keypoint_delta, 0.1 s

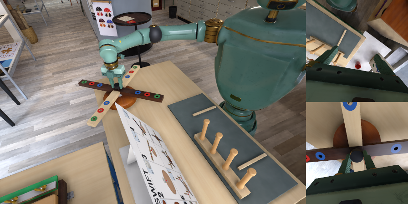R -224 526 699, 0 100 0, 97 0 -23, 36. L 457 347 242, 0 100 0, 69 0 -72, 110. Base. Camera 625, -4 69 73, 100 5 0

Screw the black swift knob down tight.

R500500500487499504514499497 L500500500 B500500500
